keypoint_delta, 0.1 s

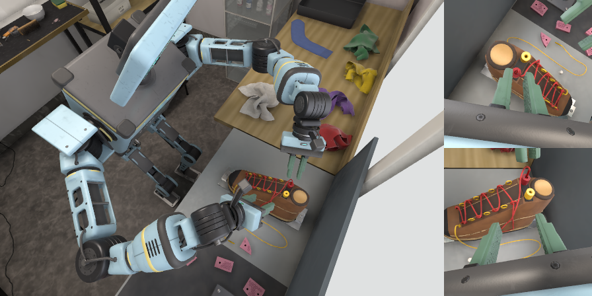R 86 646 184, 63 66 40, 75 -39 -54, 50. L 189 636 266, -12 81 -58, -98 1 21, 17. Base. Camera 876, -4 87 49, 100 4 0

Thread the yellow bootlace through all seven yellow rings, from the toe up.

R468494482498507495498515475 L503491514501500501501500500
